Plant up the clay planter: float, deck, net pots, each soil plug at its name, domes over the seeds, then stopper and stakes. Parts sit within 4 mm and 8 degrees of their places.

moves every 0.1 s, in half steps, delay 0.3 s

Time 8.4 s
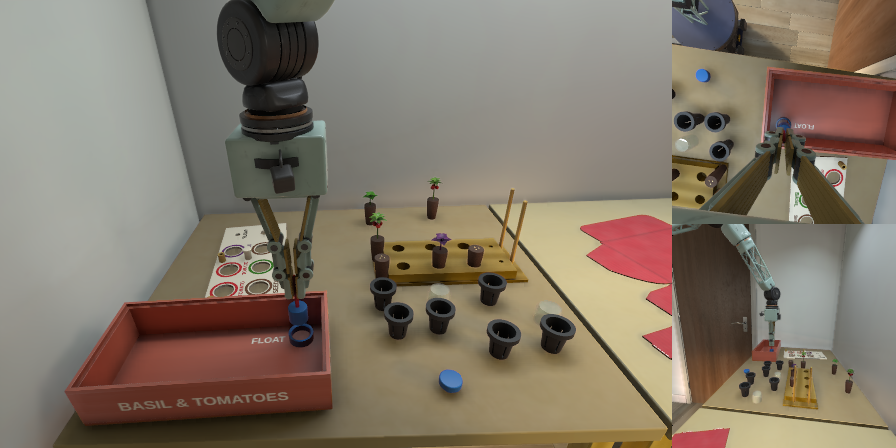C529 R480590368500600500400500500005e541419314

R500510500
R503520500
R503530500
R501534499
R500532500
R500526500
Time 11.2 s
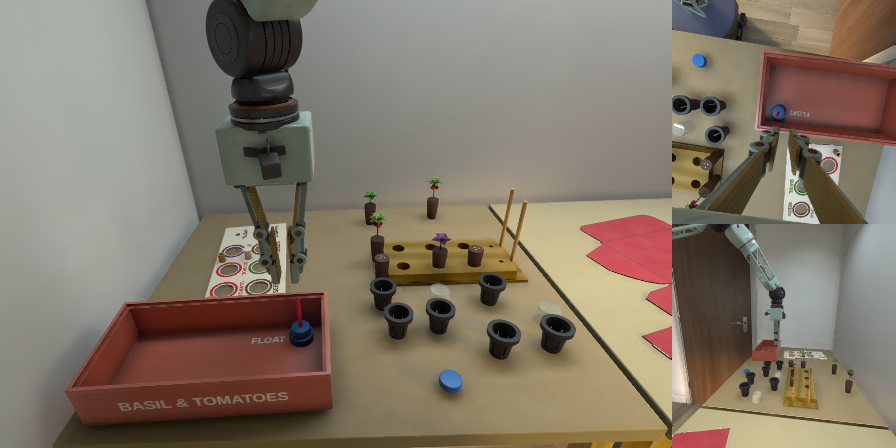C529 R474589379500600501400500498019e539424317

R448522594510492501500
R447524596511492503500
R445524594511492505500
R448524591511492505500
R451522589511492505500
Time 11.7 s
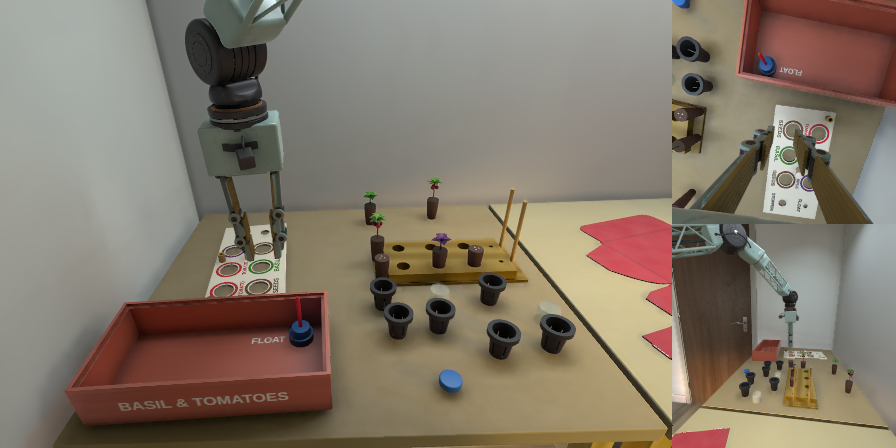C529 R460593404501600506400502490039e533446328

R458522579510494504500
R466520564510494504500
R475522546
R486520526
R492518514
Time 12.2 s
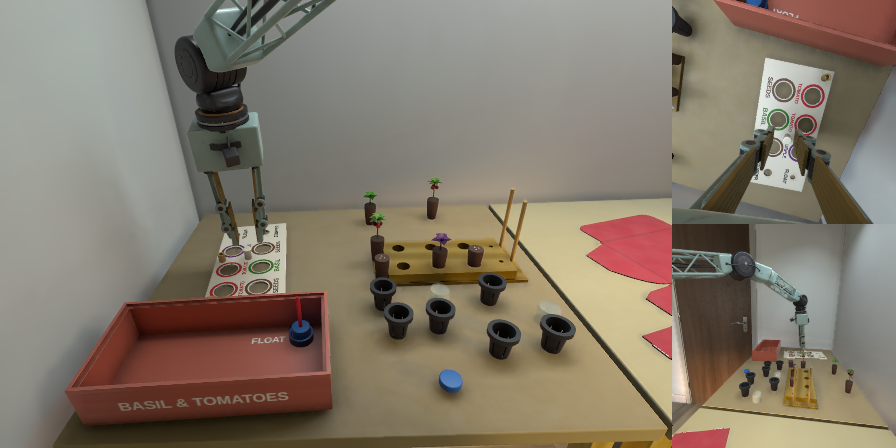C529 R448598426499599510401501484039e529478336

R496512507
R497504503
hold
hold
hold
